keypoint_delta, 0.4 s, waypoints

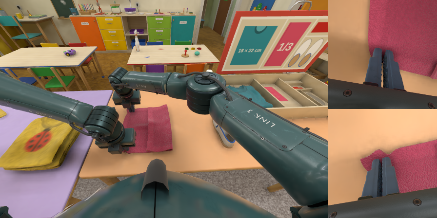R -163 428 424, -2 98 20, 100 1 7, 3. L -150 428 217, -1 99 17, 100 0 7, 5. Base. Head -3 45. Camera 445, 0 71 71, 100 0 0

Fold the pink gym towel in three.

R503503501505500499496500498 L502503500505500500496500500 B500500500 E501500
